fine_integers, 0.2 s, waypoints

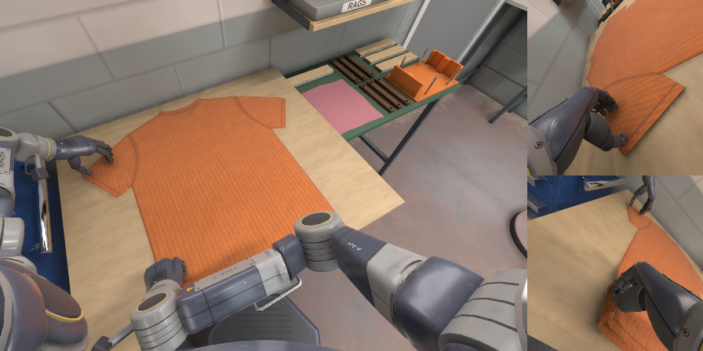R 186 224 144, -5 -3 -100, 83 56 -6, 0, tips 15 52 119, 18 58 125, 3 56 125, -12 53 121, -28 54 109. L 541 523 149, 8 3 -100, -69 72 -3, 51, tips 15 -14 124, 21 -80 125, 4 -80 125, -13 -80 122, -28 -83 109. Base. Head 0 57. Camera 102 3 775, 54 0 -84, 0 -100 0
18635,22372,14382,-14642,-27441,823,0,1468,5232,11939,1826,5765,12486,285,5616,12456,-1224,5277,12136,-2757,5438,10937,54135,52277,14884,-11362,28304,0,5089,1464,-1388,12428,2129,-7957,12533,412,-7997,12519,-1263,-8036,12183,-2786,-8309,10949,0,0,0,-12,9985

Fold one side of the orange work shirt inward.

18657,22285,14049,-14676,-27424,911,0,1920,7166,10780,1954,3944,11709,417,4773,12063,-1226,5315,12138,-2752,5432,10938,54163,52302,14350,-11371,28309,4,5121,1475,-1345,12427,2125,-7985,12534,417,-8006,12514,-1260,-8064,12185,-2790,-8334,10946,-18,-7,1,-20,9963
